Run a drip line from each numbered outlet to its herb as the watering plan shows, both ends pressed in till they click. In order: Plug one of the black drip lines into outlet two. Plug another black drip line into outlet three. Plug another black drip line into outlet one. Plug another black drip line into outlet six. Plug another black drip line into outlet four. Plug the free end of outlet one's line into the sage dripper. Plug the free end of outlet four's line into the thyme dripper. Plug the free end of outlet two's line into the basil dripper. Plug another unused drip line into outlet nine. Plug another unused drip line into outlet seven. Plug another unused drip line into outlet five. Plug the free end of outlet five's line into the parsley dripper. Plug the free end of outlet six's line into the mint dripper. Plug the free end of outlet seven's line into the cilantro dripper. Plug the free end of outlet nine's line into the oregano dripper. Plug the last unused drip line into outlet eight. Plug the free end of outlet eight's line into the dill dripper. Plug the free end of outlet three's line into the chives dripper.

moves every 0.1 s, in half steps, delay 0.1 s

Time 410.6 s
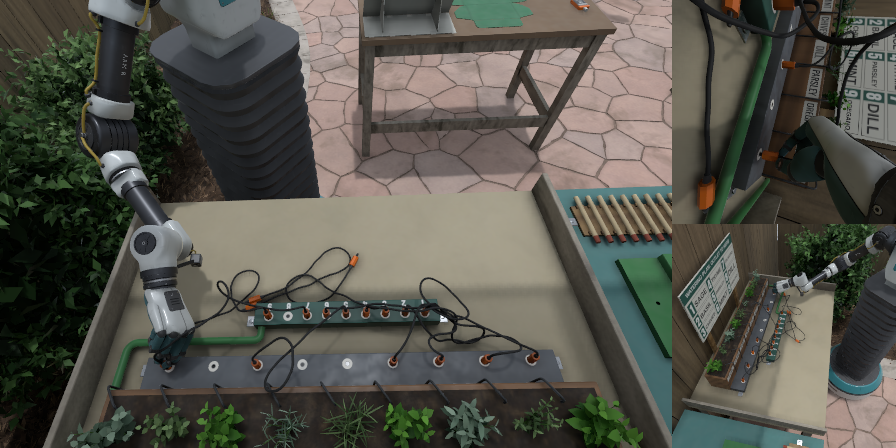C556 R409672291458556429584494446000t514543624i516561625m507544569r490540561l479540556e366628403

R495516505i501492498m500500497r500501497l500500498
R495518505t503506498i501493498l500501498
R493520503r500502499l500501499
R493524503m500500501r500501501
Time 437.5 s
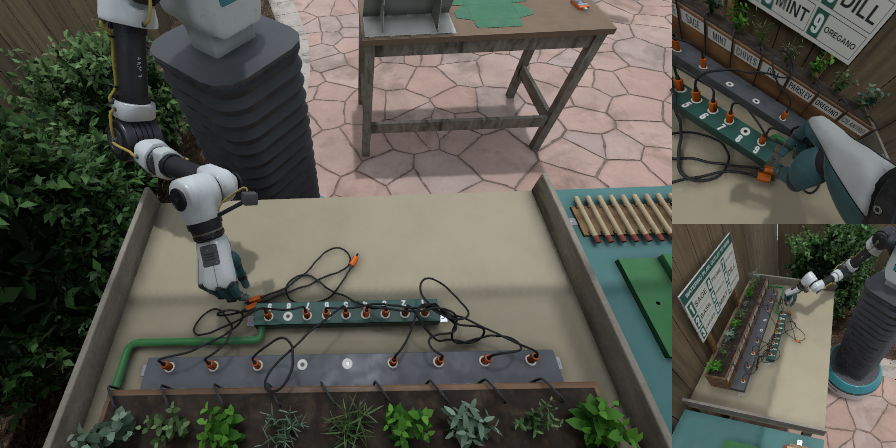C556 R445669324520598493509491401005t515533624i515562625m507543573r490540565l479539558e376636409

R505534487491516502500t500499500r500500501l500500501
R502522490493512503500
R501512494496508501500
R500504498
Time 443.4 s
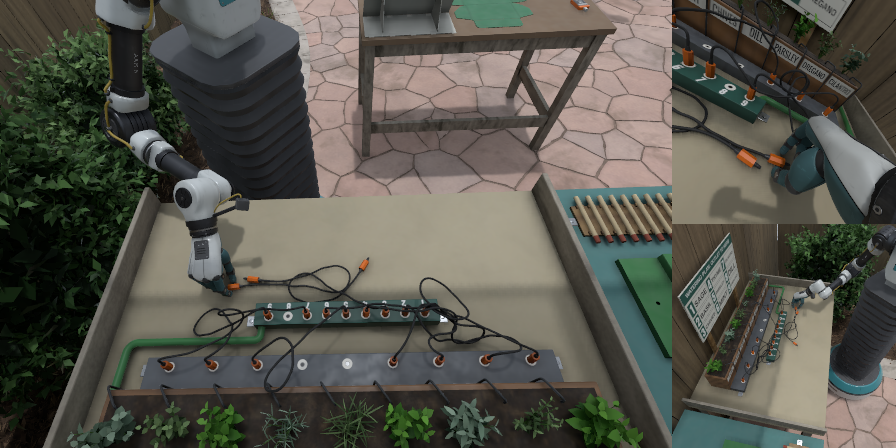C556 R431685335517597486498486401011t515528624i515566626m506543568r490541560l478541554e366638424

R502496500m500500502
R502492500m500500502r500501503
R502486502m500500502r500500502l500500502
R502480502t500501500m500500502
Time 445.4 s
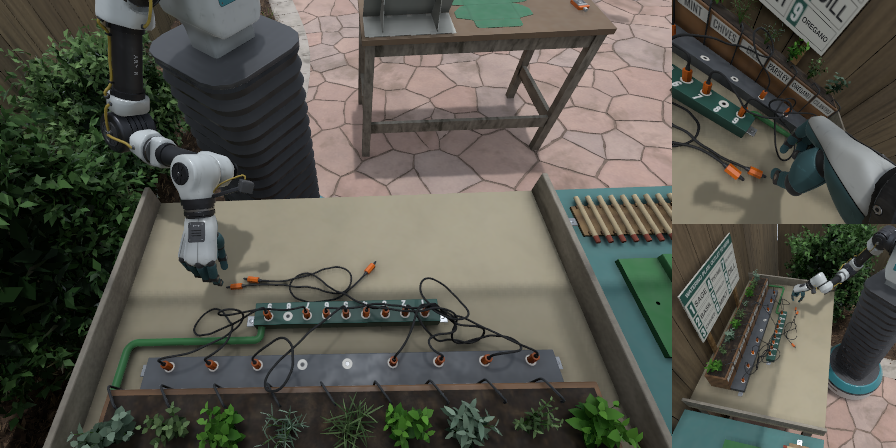C556 R431668335500599485500485401014t515526624i515568626m507544574r490540566l479539560e368637418

R521488498504500558500
R518488500507498561500
R518490502509498561500
R518492504510498559500
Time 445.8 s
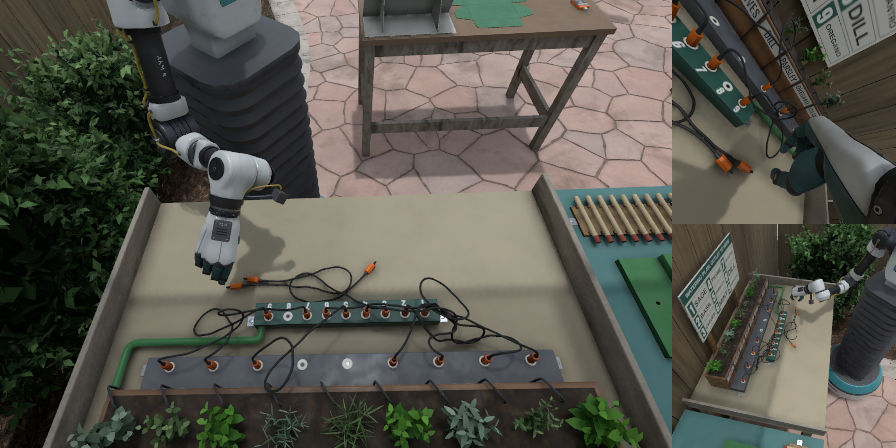C556 R433665334461591487506489401014t515526624i515568626m507544574r490540566l479539560e394644420

R520498504510500557500
R518520504510500551500
R515544505510498541500
R507560504506498522500
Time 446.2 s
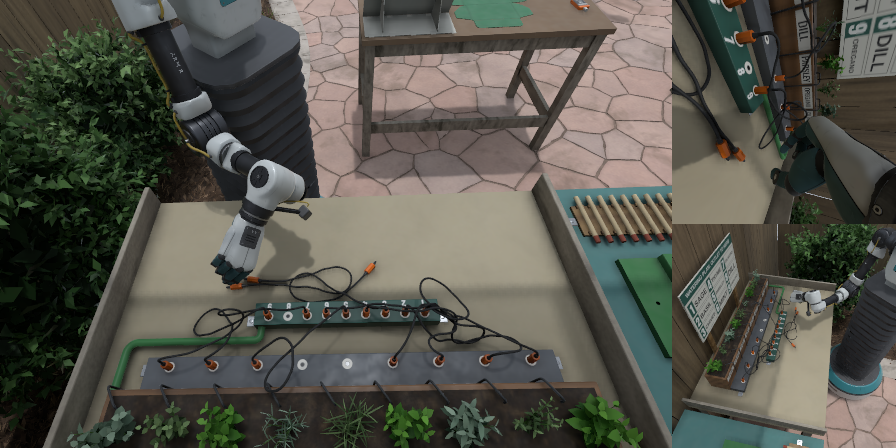C556 R435667335430571493509499400014t515526624i515568626m507544574r490540566l479539560e413643420

R502562502
R497552503
R499534504
R502516502
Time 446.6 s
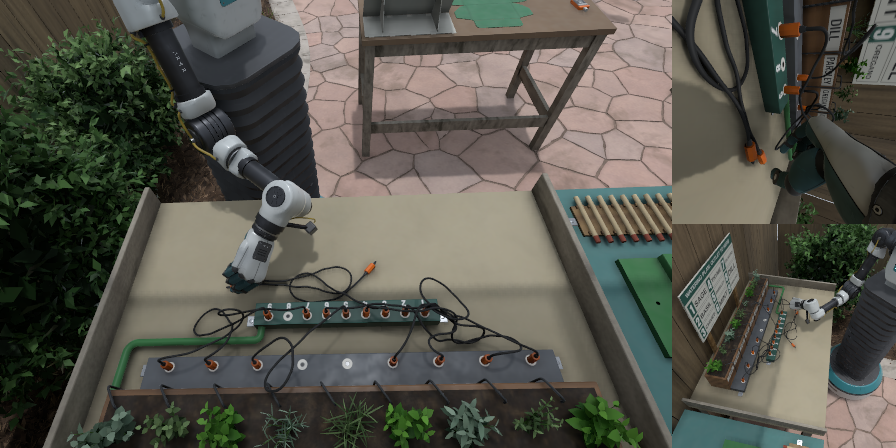C556 R436678335426567494510501400014t515526624i515568626m507544574r490540566l479539560e416643421

R502504502
hold
hold
R500506502
R500514502
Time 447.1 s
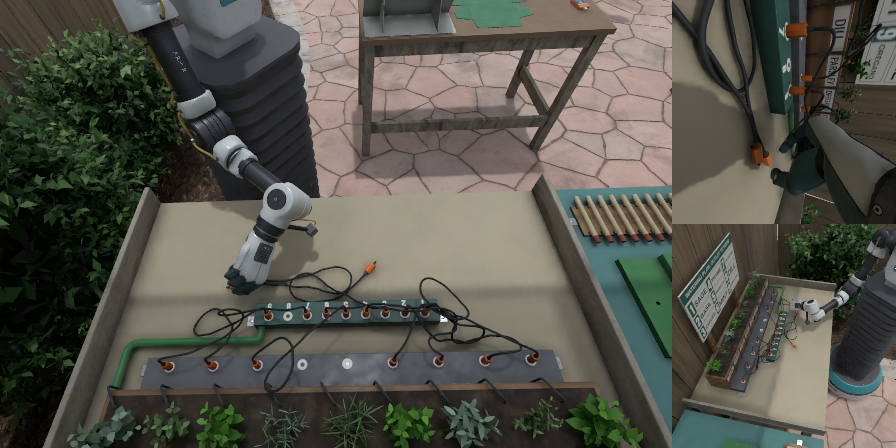C556 R436680335426567493510501400014t515526624i515568626m507544574r490540566l479539560e416643421

R502522502
R501524504t500505500i500494500
R501520504
R502514502500502500500i500493500
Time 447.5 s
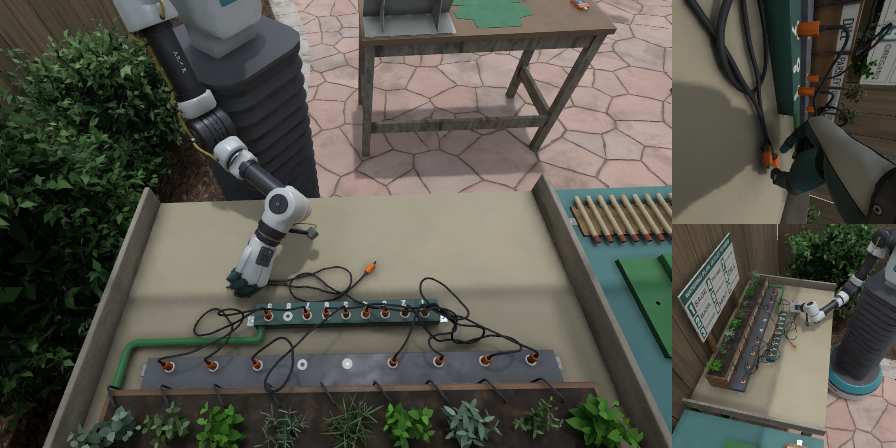C556 R436684335426567494510501400013t515527624i515567626m507544574r490540566l479539560e416643422

Rt500504500i501493500
Rt500504500i501493500
Rt500504500i501492499
Rt499500500
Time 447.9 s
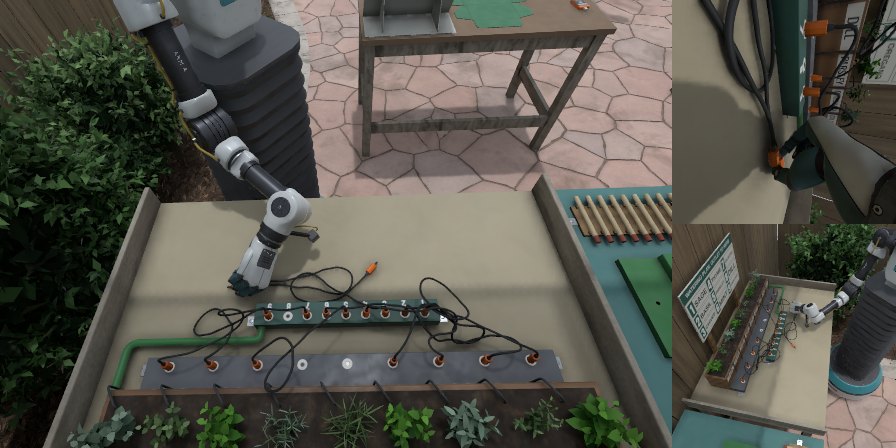C556 R436686335426567494509501400005t515532624i515561627m507544574r490540566l479539560e417642421

Rt500504498i501491497m500500499r500500499l500500499
Rt501509497i502487496m500500497r500500497l500500497
Ri502488496
Rm500500497r500500497
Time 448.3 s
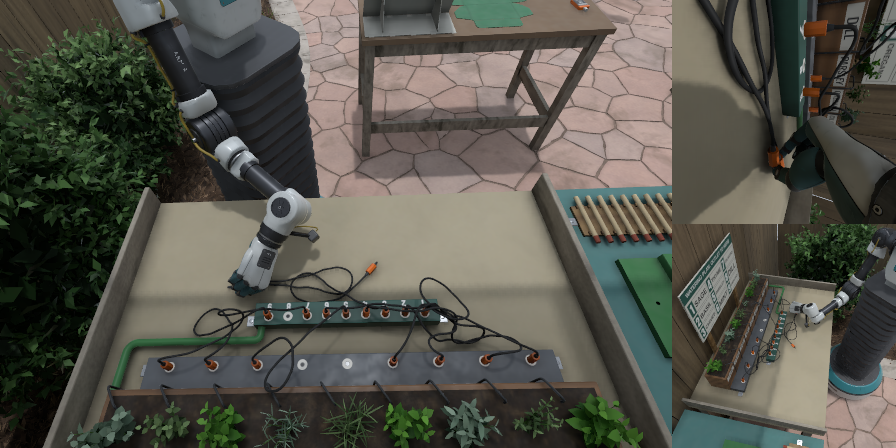C556 R436686335426567494509501400003t515533624i516558626m507544573r490540565l479539559e417642421

Rm500500497r500500497l501501498
Rm500500497l501501498
R499500504t501510498i502487496m500500497r500500497l501501498
R499486504t502514496i503483494m500500497r500500497l500500498
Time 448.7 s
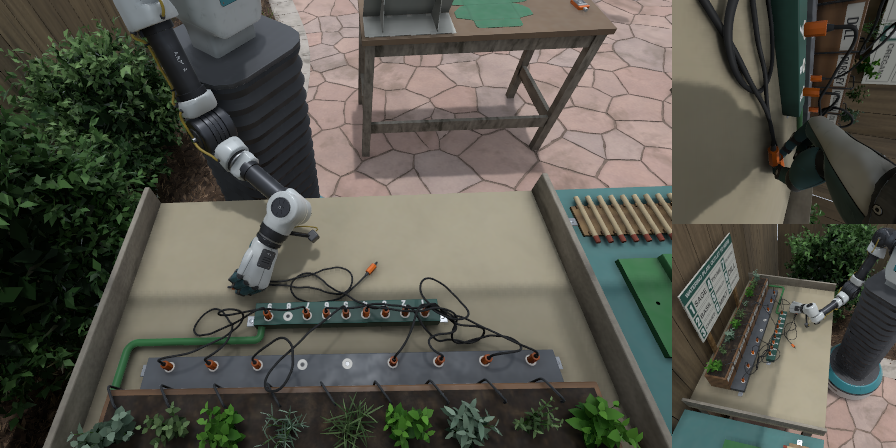C556 R436686335426567494509501400003t515533624i516558626m507544569r490540561l479540555e417642421

R499468504t502515495i503482493m500500497l500500498
R494448507495506495500t502514496i503485495m500500497r500501497l500500498
R489440512488514491500t501509498i502490497m500500497l500501498
R490440516477526483500t501507498i501492497
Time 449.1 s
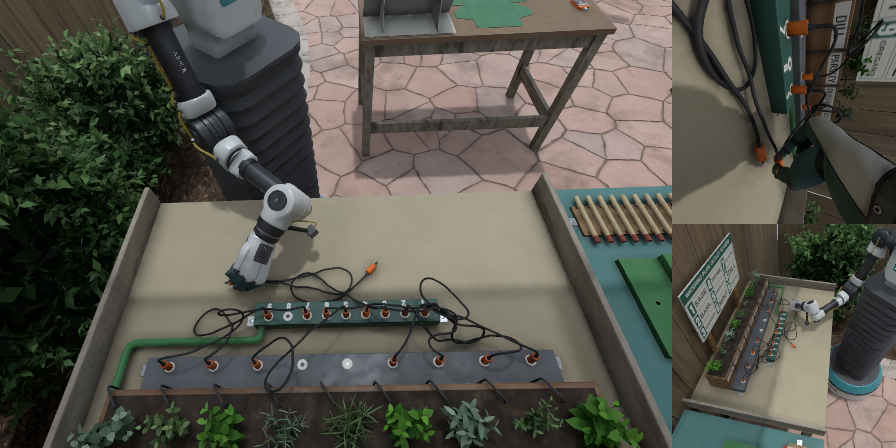C556 R435680336427569494506499400003t515533624i516557626m507544565r490541558l479541553e416643422

R499446516472534478500t501510497i501489496m500501499r499502499
R507456514469538473500t501510497i501490497
R516464510467540471500t501509498i501492498
R523470507466542468500r500500501
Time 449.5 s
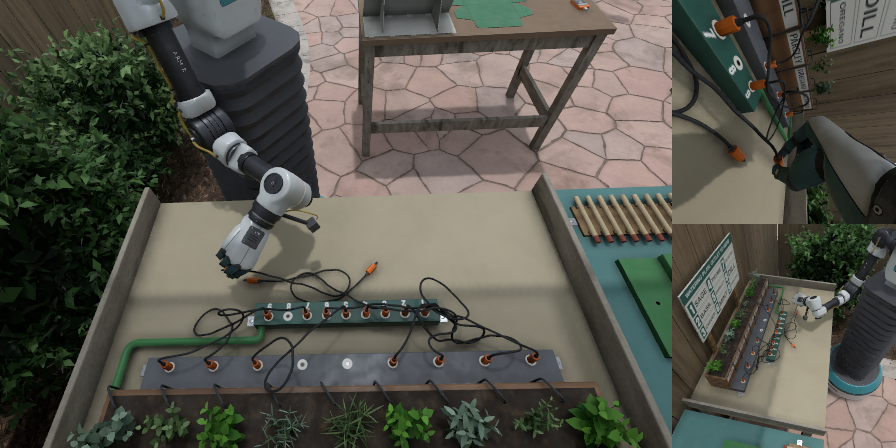C556 R436671339439579496482481404004t515532624i516558626m507545564r490542556l478541552e415643423

R529476506466542468500
R531480507466542468500
R534482505466540468500
R534484505465540470500
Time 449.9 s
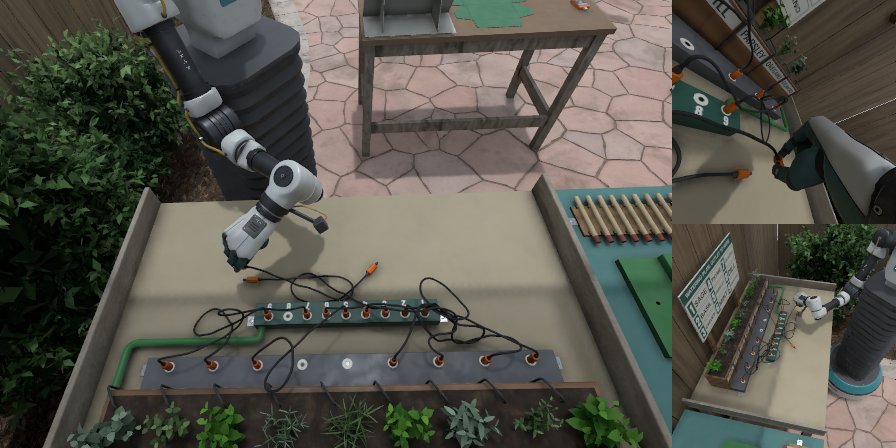C556 R442667339456589491450467420004t515533625i516558627m507545564r490542557l478541552e421642422

R536486504465540470500
R536488504466542468500
R536488502464540466500
R538490502464540466500
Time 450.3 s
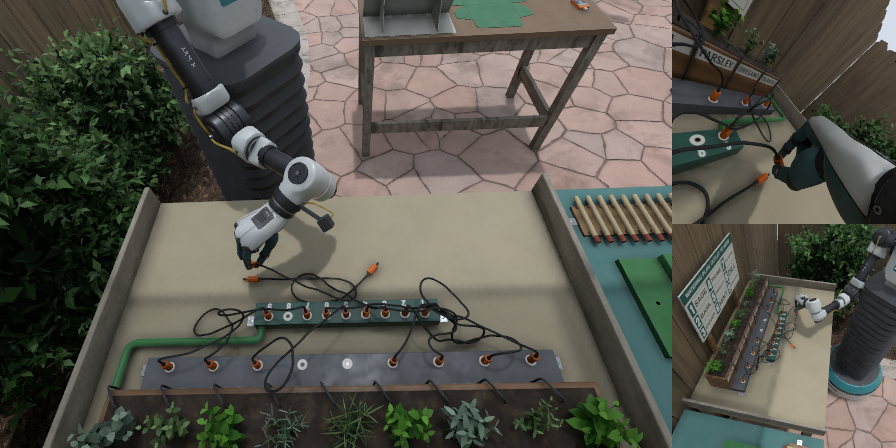C556 R450665339472594479423465447004t515533625i516558626m507545564r490542557l478541552e428639421

R538492502464538468500
R537494498462536467500
R536498495460532467500
R534504485458530465500
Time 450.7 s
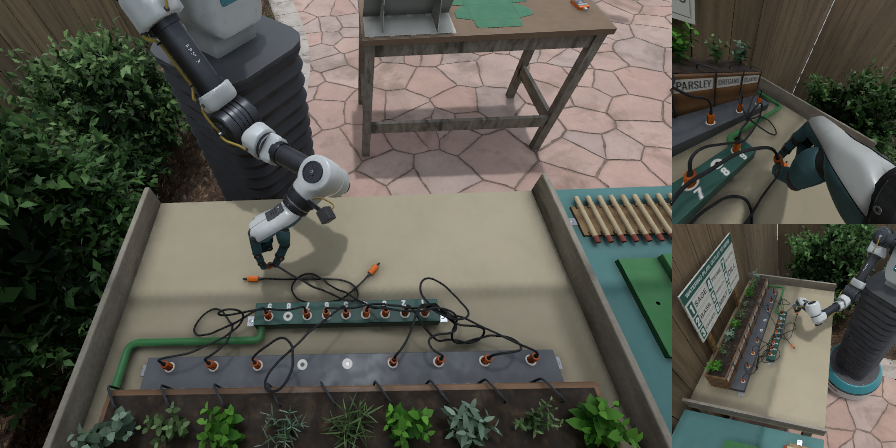C556 R458664338486591460406475476004t515533625i516558626m507545564r490542557l478541552e434636421

R533510472457526464500
R528518453460520467500
R524524436467514473500t502510497i502490497m500499501l500500501
R517522432479506481500t502511496i502489496
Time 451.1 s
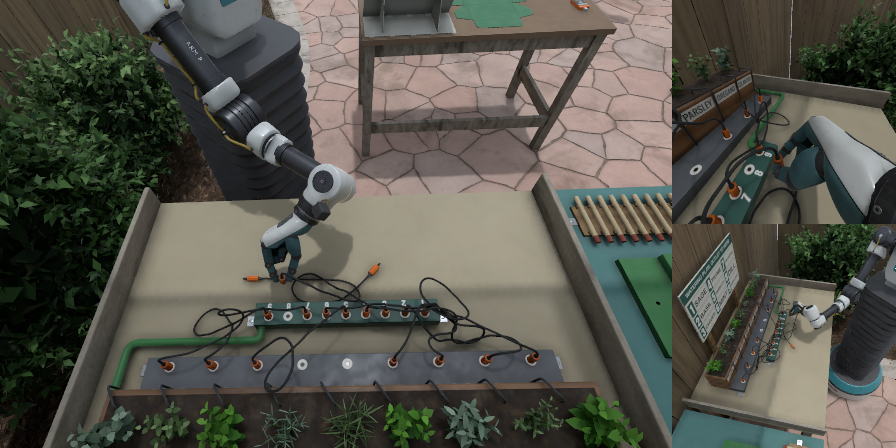C556 R465667330498578438400495497004t515533625i516558627m507545564r490542557l478541552e438634419

R509516439t502513496i502487496m500500499r500501499l500500499
R503508456t502514496i502486495
R500500469500500500500t502515495i503485494
R499498487t502514496i503486495
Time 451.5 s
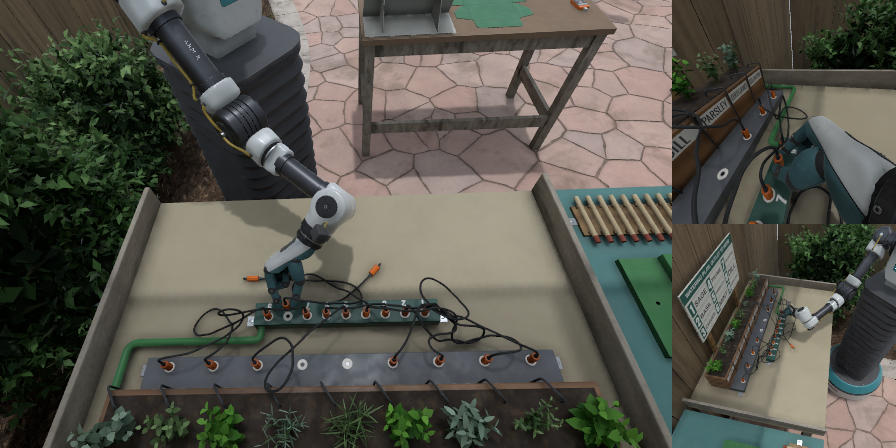C556 R467671318501574433400500499003t516533624i516557626m507545563r490543557l478541551e441628410

R498496498t500508498i501489497r500500499
Ri500490497r499500500
Rm500500501r500500501l501500501
Ri502489497
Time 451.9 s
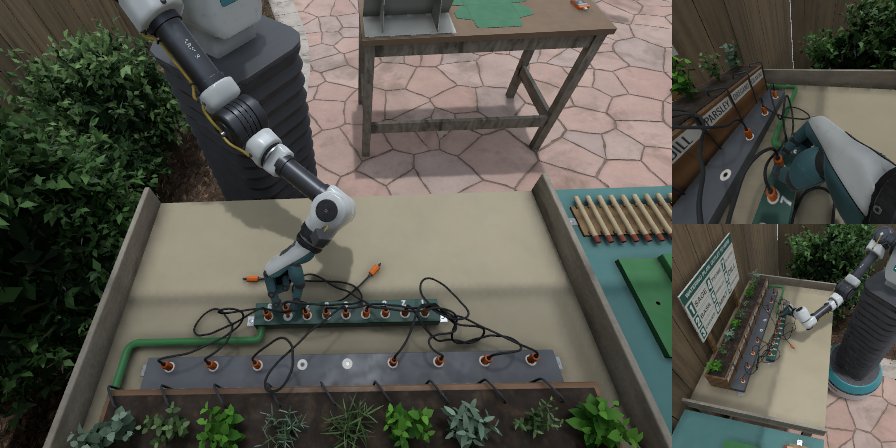C556 R467671317501575433400500499004t515532625i516557626m507545563r490543556l478541551e442626408

R500498502502500498500
R498506500507500497500
R496508499509500498500
R496510501
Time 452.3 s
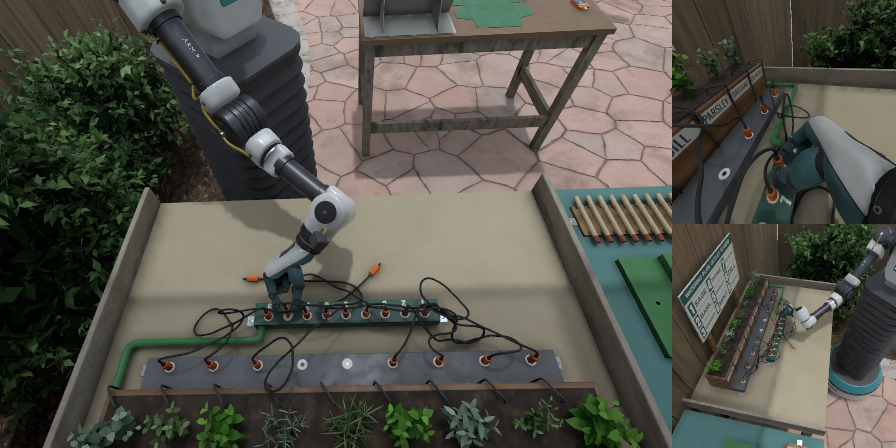C556 R467672316501576436400501499004t515532625i516557627m507545564r490543557l479541552e442626408

R497508503
R499504504
R502502502
hold
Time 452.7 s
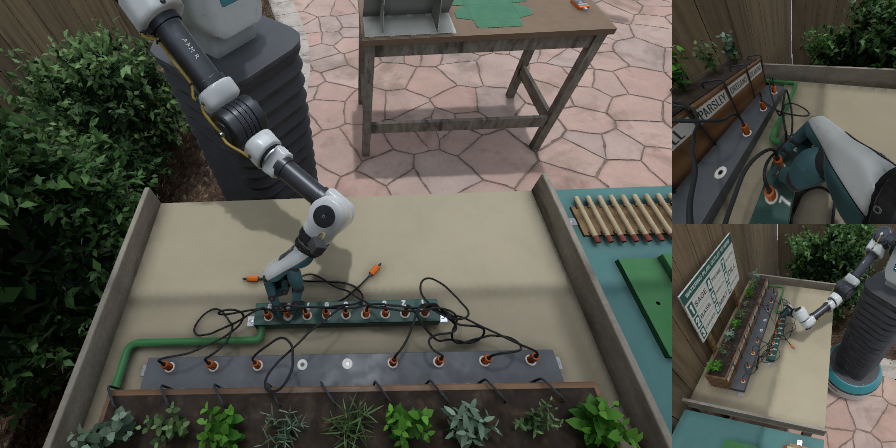C556 R466674316501577437400501499004t515532625i516557627m507545564r490543557l479541552e442625407

R501502504
hold
R500502502t501511497i501488496
R500504502t501513497i502486495r500500499
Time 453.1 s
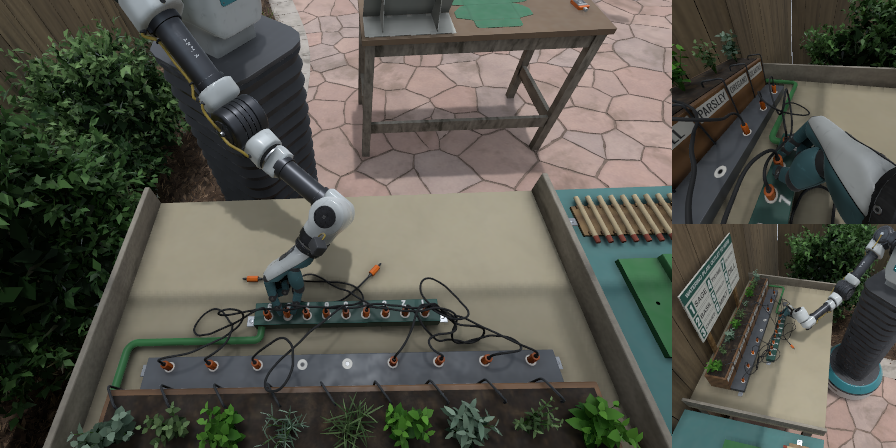C556 R467674316501577437400501499004t515532625i516557627m507545564r490543557l479541552e442625407

R500506502t502514496i503485494m500500499l500500499
R501506504t502516495i503483494
R501508504t502518494i503483493
R499510504i502482493
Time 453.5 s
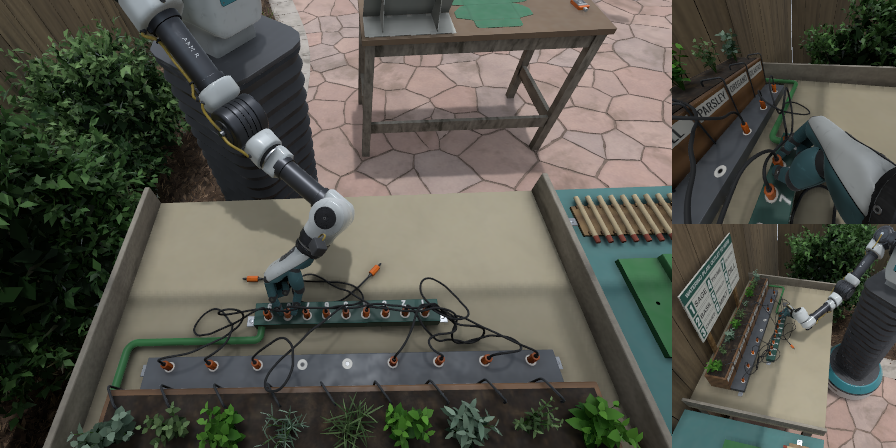C556 R467675316502577436400501499003t515532625i517556626m507545563r490543557l478541551e442625407

R499510504
R500508502
R500510502
hold
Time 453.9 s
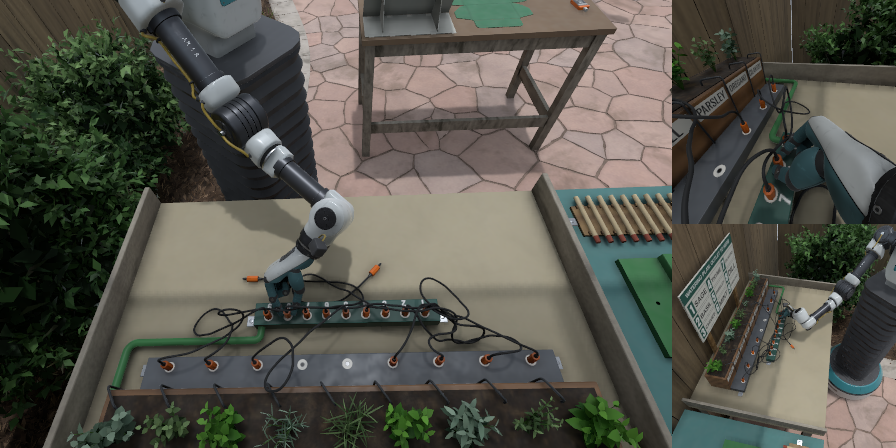C556 R467676316502577436400501499003t515532625i517556626m507545563r490543556l478541551e442625407

hold
R499510504t501520493i503478491
R499512504t503529488i505470485
R497514503t503530488i505469484
R497516505
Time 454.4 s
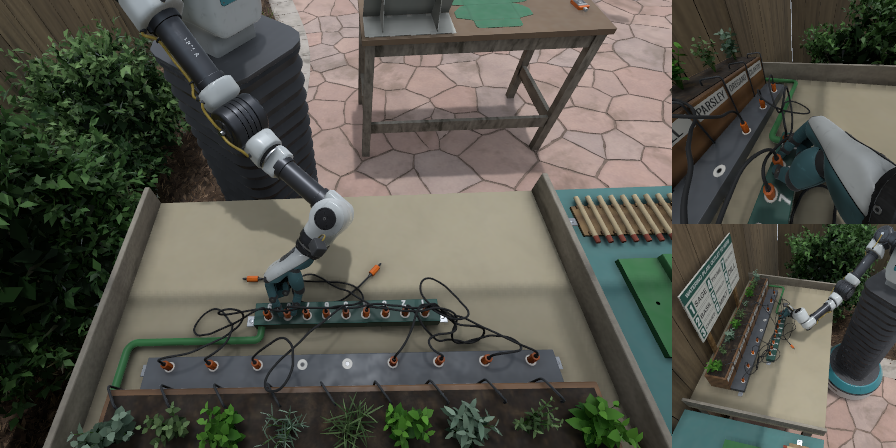C556 R467676316502577436400501499002t515533624i517556626m507545563r490543556l478541551e442625407

R499518506
R499518504
R501520504
hold
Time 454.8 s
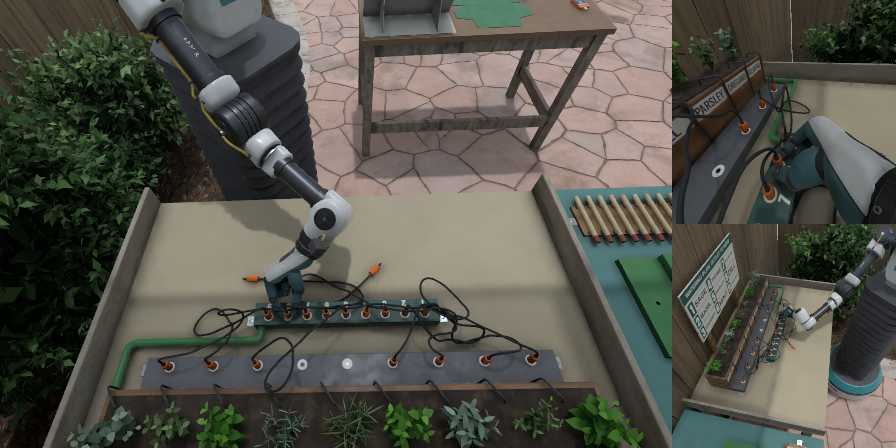C556 R466676316502577436400502499002t516533625i517555626m507545563r490543556l478541551e442625407

R501518504
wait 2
R502508502t500516495i502484494
R502502500t499500500i500499500
R502498500t500498500i500502500
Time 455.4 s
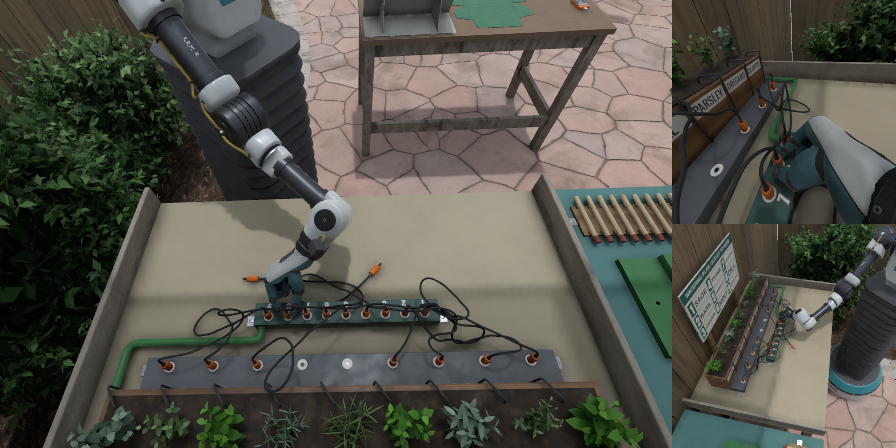C556 R466677316502577436400501499003t516533625i516556626m507545563r490543556l478541551e442625407

R502494502t500496500i500504500
R502488511t500490500i499512499m500500502r500499502l500499501
R501484523i499513498m500499505r500498504l501497503
R498478538500500500500t500497500i499508499m500499503r500499503l500498505
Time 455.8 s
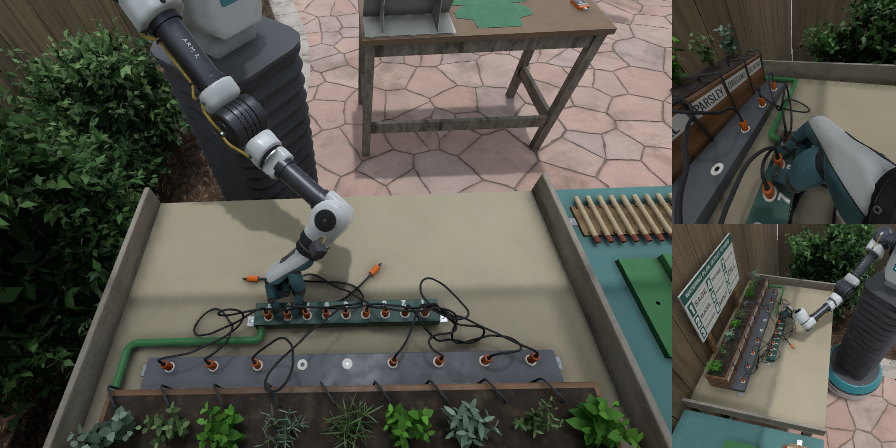C556 R467677317502578437400501499010t516528625i516561626m507545564r490543557l478541551e442625407

R497468551i500502500m499499506r500497504
R498442559t500503499i500498500m499500506r500499505l500500502
R497418561503498503500i500498500m500500506l501500502
R492418549513488515500m500500502r500501504
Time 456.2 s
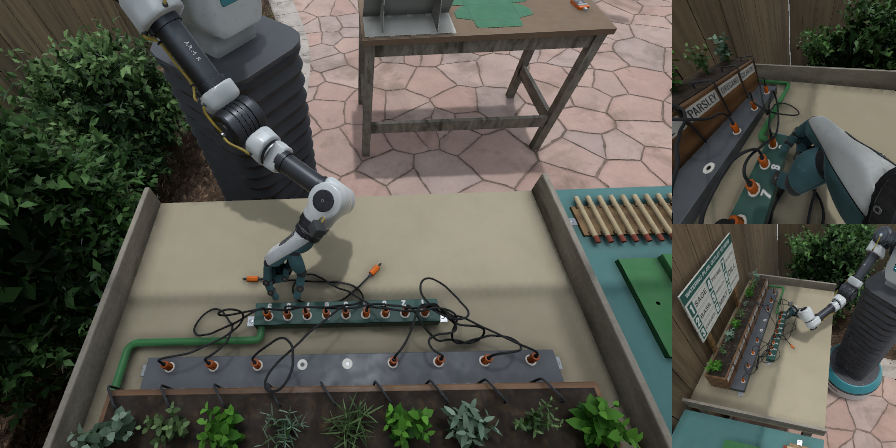C556 R466671325502578437400502499017t516525625i515569626m506543570r490539562l478539556e439632415

R487440534527476526500m500500502r500500502l501500502
R483464521534470534500l500500502
R483478513536468534500
R482490508536468534500
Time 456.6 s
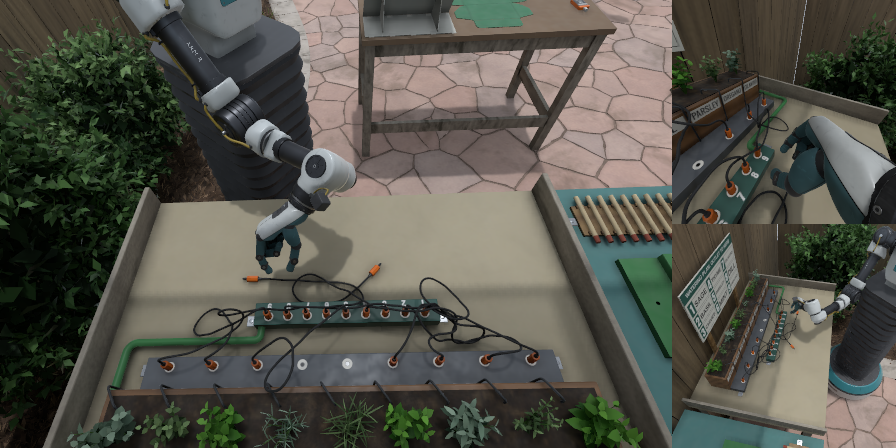C556 R464659333498586450402488484015t516526624i515568625m506543574r490540566l479539558e437634419

R482494508536468532500l500500501
R482498508536466532500
R482498508536466532500
R482500506538466535500
